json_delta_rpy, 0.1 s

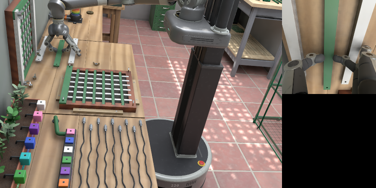R 715 -177 795, -3 0 -100, -100 -2 3, 22, tips 0 -25 158, 30 107 171, 0 21 160, -30 112 167. Base. Camera 512 1468 1600, -16 -83 -54, -99 10 13

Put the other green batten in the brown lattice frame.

{"arm": {"position": {"x": 0.0, "y": 0.0, "z": 6.6}, "grip": 0.05, "ring": {"ring_x": 0.0, "ring_y": 2.1, "ring_z": -0.9}}}
